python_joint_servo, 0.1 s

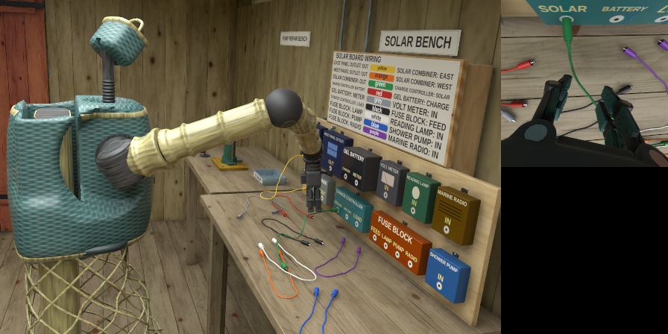R joints 118 25 49 93 109 63 -102, 821 -113 110, 9 -7 -99, -39 -92 3, 54. Torso joints 654. Base. Camera -95 -1675 726, 36 90 -26, 93 -36 5
arm.servo_j([2.056, 0.444, 0.852, 1.628, 1.902, 1.103, -1.773])
arm.gripper.move(0.054)
torso.move(0.654)
base.move(0.000, 0.000, 0.000)

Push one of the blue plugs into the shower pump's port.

arm.servo_j([2.114, 0.470, 0.795, 1.699, 1.941, 1.111, -1.397])
